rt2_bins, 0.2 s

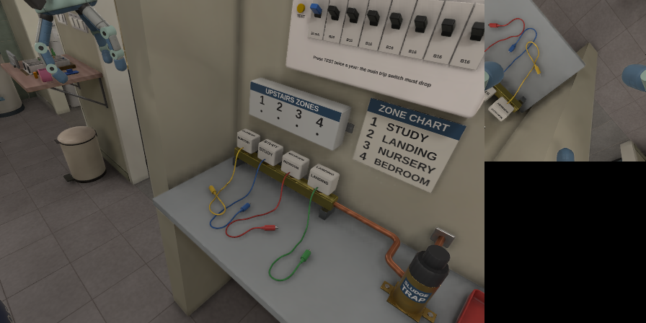R 383 -5 428, 13 -17 -98, -17 97 -19, 107, tips 0 -64 147, 52 30 147, -52 30 147. Camera 118 -540 584, 67 48 -56, 60 -80 3

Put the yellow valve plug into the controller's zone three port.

0 140 121 114 111 119 150 95 128 132 128 123 125 128 133 125 128
